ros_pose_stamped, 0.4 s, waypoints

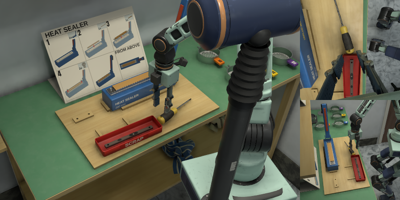R 401 116 863, 1 0 -100, -89 -46 0, 42. Camera -561 508 1806, 70 -25 -66, -32 -95 2
pose: {position: {x: 0.4010, y: 0.1157, z: 0.8628}, orientation: {x: -0.854, y: 0.519, z: -0.003, w: 0.001}}
gripper: {position: 0.0423}

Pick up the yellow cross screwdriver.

pose: {position: {x: 0.4038, y: 0.1125, z: 0.8534}, orientation: {x: -0.853, y: 0.519, z: -0.045, w: -0.029}}
